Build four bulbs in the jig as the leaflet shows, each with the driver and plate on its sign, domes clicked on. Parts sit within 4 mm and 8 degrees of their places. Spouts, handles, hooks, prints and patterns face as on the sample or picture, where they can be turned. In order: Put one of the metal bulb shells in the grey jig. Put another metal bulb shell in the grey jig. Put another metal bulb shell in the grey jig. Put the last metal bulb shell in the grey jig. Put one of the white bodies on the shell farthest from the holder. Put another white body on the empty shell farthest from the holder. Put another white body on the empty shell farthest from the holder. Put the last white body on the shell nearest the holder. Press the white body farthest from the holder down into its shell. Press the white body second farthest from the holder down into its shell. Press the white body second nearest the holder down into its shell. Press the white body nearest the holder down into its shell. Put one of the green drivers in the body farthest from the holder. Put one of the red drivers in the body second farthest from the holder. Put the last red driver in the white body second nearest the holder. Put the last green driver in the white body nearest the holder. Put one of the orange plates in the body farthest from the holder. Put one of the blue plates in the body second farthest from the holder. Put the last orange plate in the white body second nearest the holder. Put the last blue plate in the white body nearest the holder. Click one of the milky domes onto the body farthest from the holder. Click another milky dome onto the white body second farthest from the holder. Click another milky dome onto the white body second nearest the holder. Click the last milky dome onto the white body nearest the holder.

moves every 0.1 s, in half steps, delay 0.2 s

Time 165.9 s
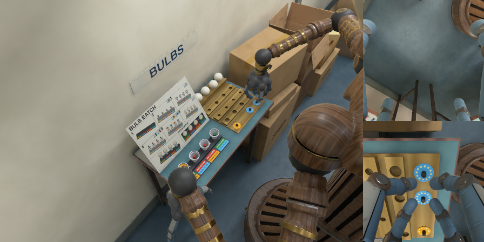C551 R580789516500600500508500400039t500471679i529500679m500529679r471500679e678696544 L482741331500600500567500574195t500610679i610500679m500390679r390500679e534714252

hold
R504512501t500502500i497500500m500498500r503500500
R507526504t500505500i495500500m500496500r505500500
R507536504
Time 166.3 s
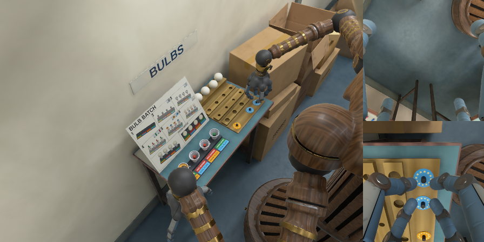C551 R581791517500600500508500400039t500471679i529500679m500529679r471500679e679697543 L482741331500600500567500574195t500610679i610500679m500390679r390500679e534714252

R506540503t500505500i495500500m500496500r505500500
R501534501t500505500i495500500m500495500r505500500
R501524501t500505500i495500500r505500500
R501512499t500505500i495500500m500495500r505500500
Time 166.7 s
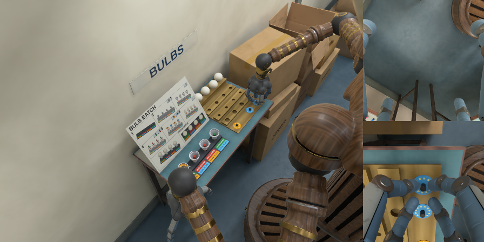C551 R582798518500600500508500400030t500476679i524500679m500526679r475500679e679701542 L482741331500600500567500574195t500610679i610500679m500390679r390500679e534714252

Rt500505500i495500500m500495500r505500500
Rt500505500i495501500m500495500r505500500
R503500500t500505500i495501500m500495500r505500500
Rt500505500i495500500m500495500r505500500
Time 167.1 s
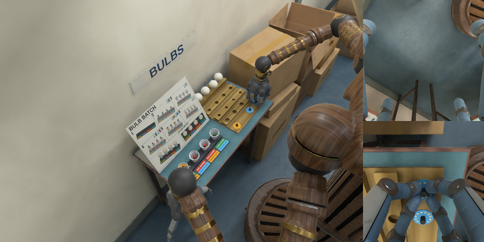C551 R581802518500600500508500400019t500482679i518499679m500520679r481500679e679702542 L482741331500600500567500574195t500610679i610500679m500390679r390500679e534714252

Rt500499500i499500500m500495500r505500500
Ri501499500m500494500r501500500
Rt500504498i494500497m500496497r505500497
Rt500510496i487500493m500490493r511501493
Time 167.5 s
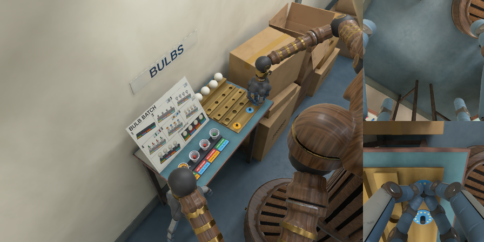C551 R582801518500600500508500400010t500486680i514500680m500515680r486500680e679702542 L482741331500600500567500574195t500610679i610500679m500390679r390500679e534714252

Rt500515493i481500489m500485489r518501489
Rm500483489
R501488499r518499489
R501474499i482499489
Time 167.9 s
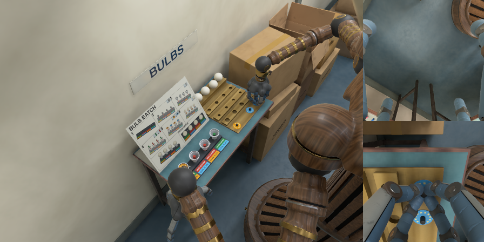C551 R582802518500600500508500400007t500488679i513501679m500514678r487501679e679702542 L482741331500600500567500574195t500610679i610500679m500390679r390500679e534714252

R498460496
R493450490
R478450477
R461454460
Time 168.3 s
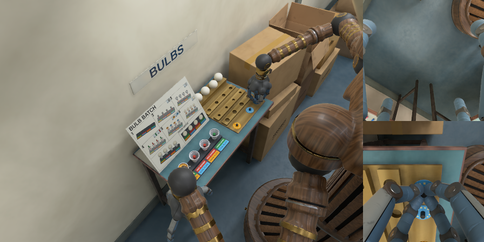C551 R581798518500600500508500400006t500488679i513501679m500514678r487501678e679700542 L482741331500600500567500574195t500610679i610500679m500390679r390500679e534714252

R443462444
R434470433e408500510
R430478426
R428482424
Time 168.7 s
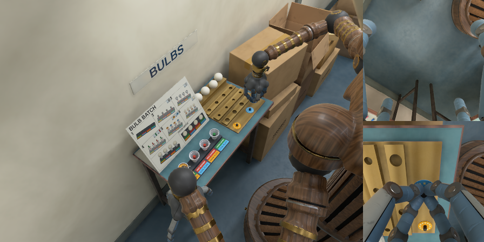C551 R573787509500600500508500400006t500488679i513501679m500514678r487501678e669698545 L482741331500600500567500574195t500610679i610500679m500390679r390500679e534714252

R427486426
R428490427
R427490426e393512479
R427490426e395506475
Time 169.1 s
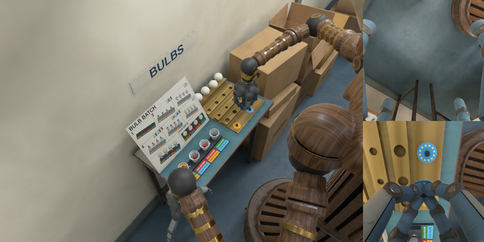C551 R556782493500600500507500400006t500488679i513501679m500514678r487501678e646700544 L482741331500600500567500574195t500610679i610500679m500390679r390500679e534714252

R428490424e397506469
R428490424e400508464
R428490427t500513492i482500489m499483490e400504458
R428490427
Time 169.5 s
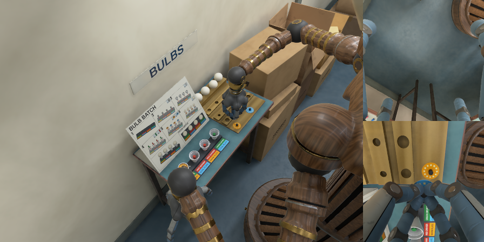C551 R540781476501600500507500400006t500488679i513501679m500514678r487501678e622702539 L482741331500600500567500574195t500610679i610500679m500390679r390500679e534713252

R427490426
R427490426
R430490426e413496440
R430490426e416490438
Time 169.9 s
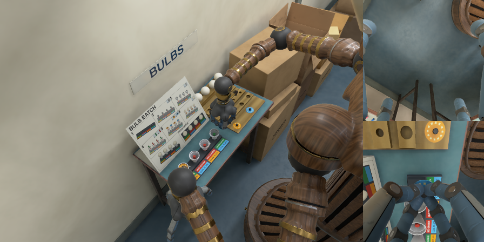C551 R523779460501600500508500400006t500488678i513501679m500514678r487501679e601703528 L482741331500600500567500574195t500610679i610500679m500390679r390500679e534714252

R427490426e420492433
R427490426e424494429
R430490429e428490427
R434492433
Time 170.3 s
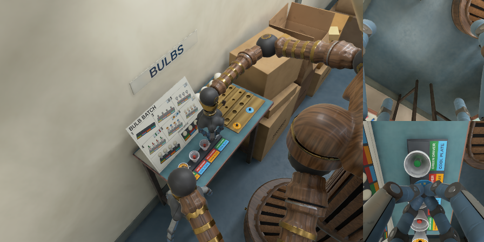C551 R506777443501600500508500400006t500488678i513501679m500514678r487501679e582701514 L482741331500600500567500574195t500610679i610500679m500390679r390500679e534713252

R442494442
R452496452
R465498464m499484491
R477502475
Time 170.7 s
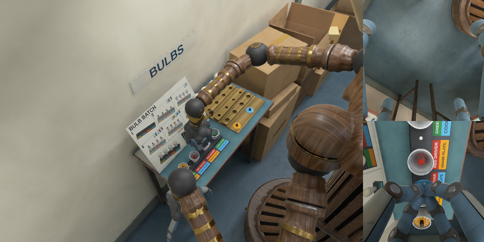C551 R492776429501600500508500400006t500488678i513501679m500514678r487501679e567700498 L482741331500600500567500574195t500610679i610500679m500390679r390500679e534713252

R488502489
hold
hold
hold
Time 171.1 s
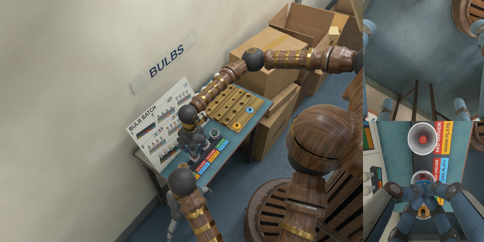C551 R485776422501600500508500400006t500488678i513501679m500514678r487501679e563700491 L482741331500600500567500574195t500610679i610500679m500390679r390500679e534713252

R503510503
R503520506e498506496
R503524503e500508494
R503524503e498508493
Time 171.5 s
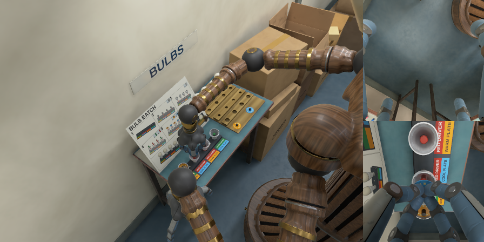C551 R484777422500600500508500400006t500488678i513501679m500514678r487501679e563700491 L482741331500600500567500574195t500610679i610500679m500390679r390500679e534713252

R504522501e498508493
R503518500e500512492
R503520500e498514490
R503526500t499513492i482500489r516500490
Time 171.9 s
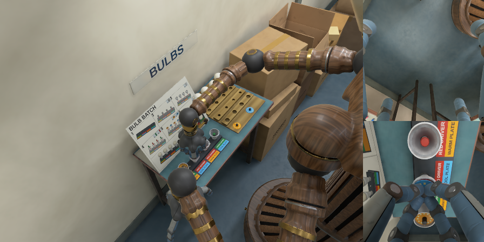C551 R484783423500600500508500400006t500488678i513501679m500514678r487501679e563702491 L482741331500600500567500574195t500610679i610500679m500390679r390500679e534714252

R504538498t500511494i482498490m500483490r517499490
R506546497
R501538501
R504542501
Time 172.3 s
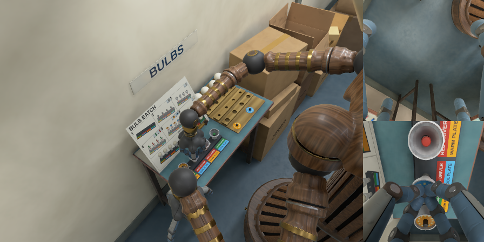C551 R484786422499600500508500400006t500489678i513501678m500514678r487501678e563704490 L483741331500600500567500574195t500610679i610500679m500390679r390500679e534714252

hold
hold
R504532501
R504520501
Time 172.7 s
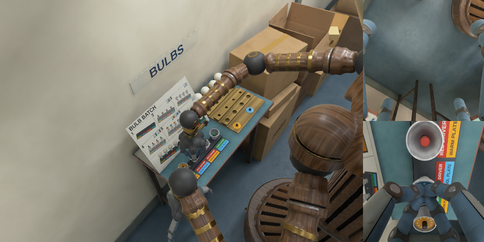C551 R484786422500600500508500400006t500489678i513501678m500514678r487501678e563704489 L483741331500600500567500574195t500610679i610500679m500390679r390500679e534714252

R504510501
R504502501
R506500500
hold
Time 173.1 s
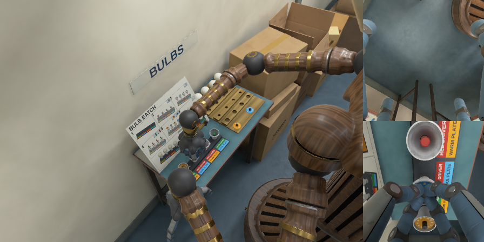C551 R484786422500600500508500400006t500488678i513501678m500514678r487501678e563704490 L482741331500600500567500574195t500610679i610500679m500390679r390500679e534714252

R503500500
hold
Rt500509495i486499492m500487493r513500492
R503498500t500503499i495500498m500495498r505500498
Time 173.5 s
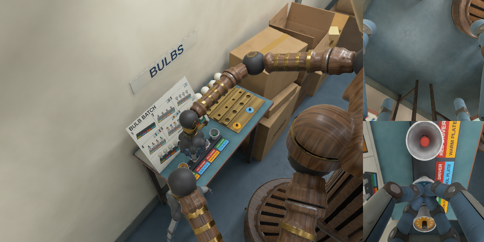C551 R484785422500600500508500400006t500488679i513501679m500514678r487501678e564704490 L482741331500600500567500574195t500610679i610500679m500390679r390500679e534714252

Rt500499500i501500500m500501500r499500500
Rt500499500i501500500r499500500
R503498500t500498499i502500499m500502499r498500499
Rt500498499i502500499m500502499r498500499
Rt500494500i506500500m500506500r494500500
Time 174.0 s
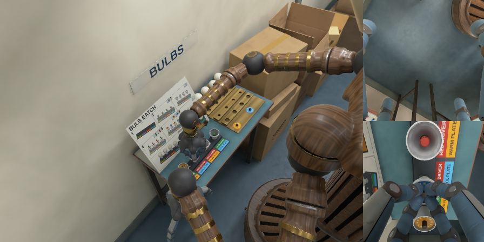C551 R484785422500600500508500400010t500486679i515501679m500516679r485501679e564704490 L482741331500600500567500574195t500610679i610500679m500390679r390500679e534714252

R503492500t500493500i506499500m500506500r494500500
R503488500m500504501r495499501
R501486501
R501486501
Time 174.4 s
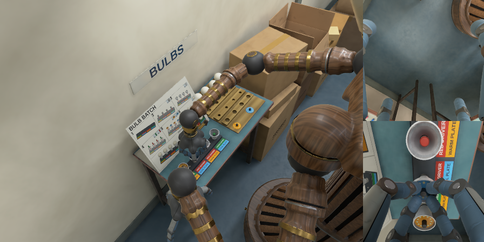C551 R484784422500600500508500400021t500480678i520501678m500521678r480501678e564704490 L482741331500600500567500574195t500610679i610500679m500390679r390500679e534714252

R503490500e494488497
hold
hold
hold
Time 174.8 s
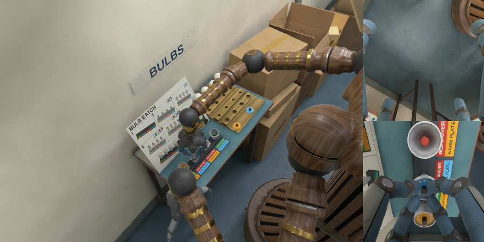C551 R484782423500600500508500400024t500478678i521500678m500522679r479500679e563702491 L482741331500600500567500574195t500610679i610500679m500390679r390500679e534714252

R510492507t500497501i504500501m500503500r496500500
R520484516t500492501i508500501m500508500r492500500
R533484529t500493500i507500500
R546488535m500505500
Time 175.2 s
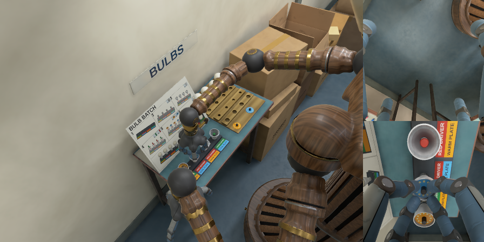C551 R485781423500600500508500400027t500477679i523500679m500523679r477500679e564702491 L482741331500600500567500574195t500610679i610500679m500390679r390500679e534714252

R561490549
R571492561e553502566
R579496568e562500572
R584496571e569502570
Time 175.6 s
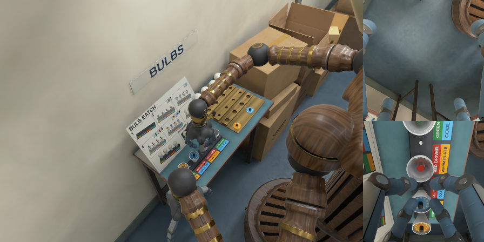C551 R496779433499600500508500400038t500471679i529500679m500529679r471500679e571702502 L482741331500600500567500574195t500610679i610500679m500390679r390500679e534714252

R586498572e576504568
R586500572e581504565
R586502572e581502560
R584502571e585500555
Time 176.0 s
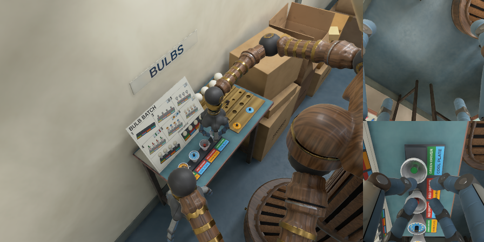C551 R514778448499600500508500400039t500471679i529500679m500529679r471500679e588703519 L482741331500600500567500574195t500610679i610500679m500390679r390500679e534714252

R581506571e588500550
R579512568e586502543
R570518560e577502534
R558524549
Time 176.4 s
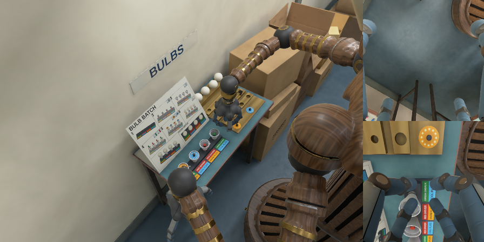C551 R532779464499600500508500400039t500471679i529500679m500529679r471500679e608703532 L482741331500600500567500574195t500610679i610500679m500390679r390500679e534714252

R545528537
R535532527
R522534518
R512532511
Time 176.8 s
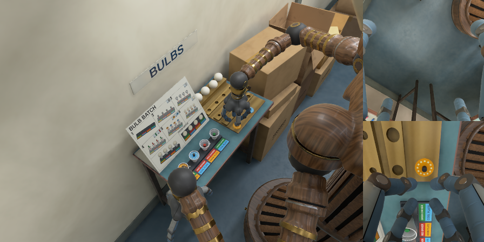C551 R543784473499600500508500400039t500471679i529500679m500529679r471500679e624705538 L482741331500600500567500574195t500610679i610500679m500390679r390500679e534714252

R506520505
hold
hold
hold
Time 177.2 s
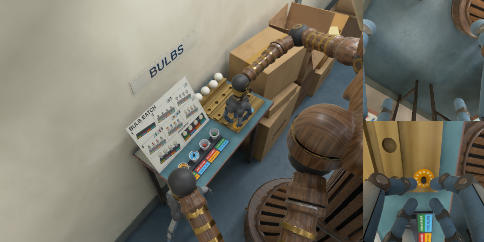C551 R546791476500600500508500400039t500471679i529500679m500529679r471500679e628708539 L482741331500600500567500574195t500610679i610500679m500390679r390500679e534714252

R506512503t500504500i496500500m500495500r505500500
R509526505
R507536504t500504500i495500500m500495500r505500500
R506538503t500504500i495500500m500495500r506500500
R504532501t500504500i495500500m500495500r505500500
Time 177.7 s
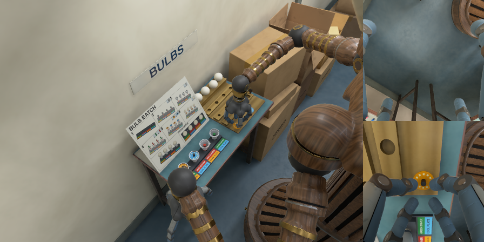C551 R546794476500600500508500400033t500474679i527500679m500526679r474500679e629709538 L482741331500600500567500574195t500610679i610500679m500390679r390500679e534714252

R503522500t500504500i495500500m500495500r506500500
R503510500t500504500i495500500m500494500r506500500
Rt500504500i495500500m500494500r506500500
Rt500504501i495500500m500494500r506500500
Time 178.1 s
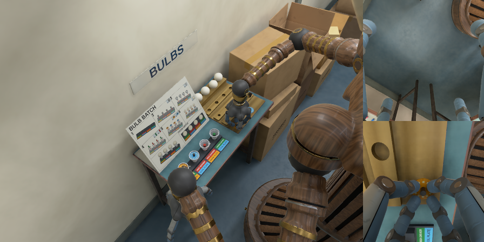C551 R547801477500600500508500400023t500478679i521500679m500521679r480500679e630713537 L482741331500600500567500574195t500610679i610500679m500390679r390500679e534714252

R501500501t500505500i494500499m500494499r506500499
Rt500505500i494500500m500494500r506500500
R503500500t500506500i499500500m500494500r501500500
Rt500503498i495500497m500495497r505500497
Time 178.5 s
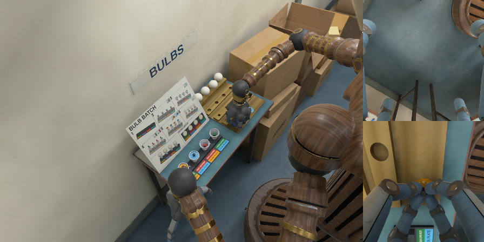C551 R547801477500600500508500400011t500483679i516500679m500514679r487500679e630713537 L482741331500600500567500574195t500610679i610500679m500390679r390500679e534714252

Rt500508494i488500492m500489492r512500492
Rt500512492i482500489m500483488r519500488
Rt500512493i482500489m500483489
R503496500
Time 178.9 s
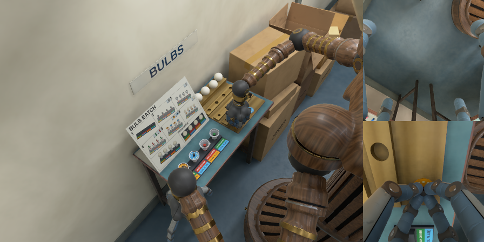C551 R547801477500600500508500400008t500485679i515500679m500512679r488500679e630713537 L482741331500600500567500574195t500610679i610500679m500390679r390500679e534714252

R503486500
R500474500
R499460499
R496452493e485476505
